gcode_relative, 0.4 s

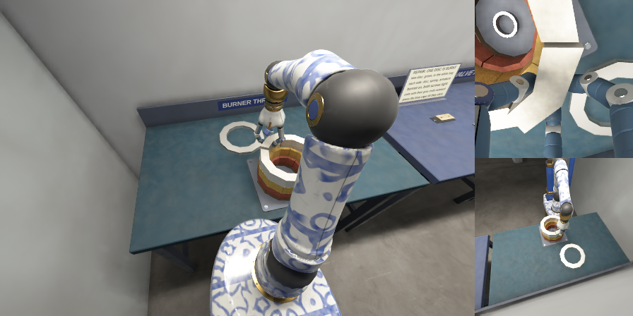R 463 -93 156, -3 -3 -100, 87 49 -4, 30, tips 0 -27 147, 19 10 146, -18 10 146. Base. Camera 14 134 654, 61 -14 -78, -22 -98 0

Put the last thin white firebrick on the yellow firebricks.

G91 G1 X-1.7 Y-1.5 Z-10.8 A0.0 B0.0 C0.0 S14.8
M100 (thumb) 0.0 -7.4 3.3
M100 (index) 5.8 5.8 4.0
M100 (middle) -5.3 6.8 4.4
